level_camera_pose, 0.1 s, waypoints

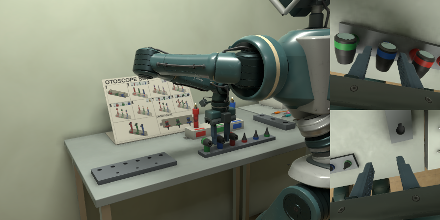R 505 295 1283, 1 100 0, 89 -1 45, 40. L 192 400 1080, 0 100 1, 89 0 46, 46. Base. Camera 1248, -1 24 97, 100 5 0
R626574571501600500589499545040 L548600520500600501589500546046 B500500500

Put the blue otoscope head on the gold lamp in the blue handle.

R626574571501600500590499544040 L548600520500600501589500545006
